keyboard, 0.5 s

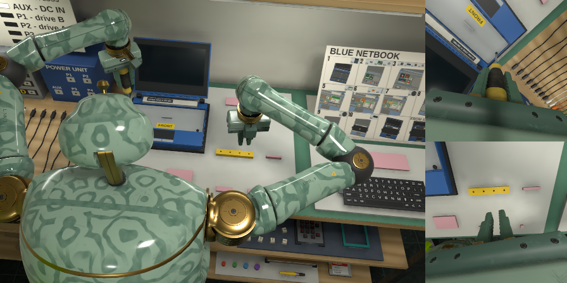R 120 869 655, 0 100 5, 100 0 9, 13. L -241 820 835, -1 100 0, -89 -1 -46, 29. Base. Camera 1842, 3 80 60, 100 -3 0

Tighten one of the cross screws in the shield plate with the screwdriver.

L> a1 s4 i1 q55 x29
